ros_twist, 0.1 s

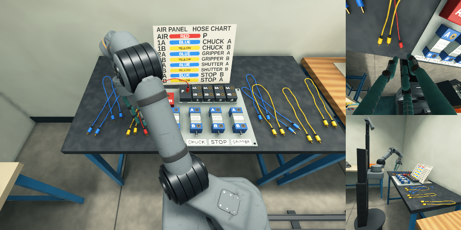R 397 295 105, -35 -20 -92, 83 -52 -20, 32. Base. Head 0 55. Camera 12 169 688, 57 0 -82, 0 -100 0

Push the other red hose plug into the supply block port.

twist: {linear: {x: -0.019, y: 0.015, z: -0.102}, angular: {x: -0.03, y: 0.10, z: -0.16}}
gripper: {position: 0.032}
cmd_vel: {linear: {x: 0.000, y: 0.000}, angular: {z: 0.00}}
head: {pan: 0.00, tilt: 0.00}
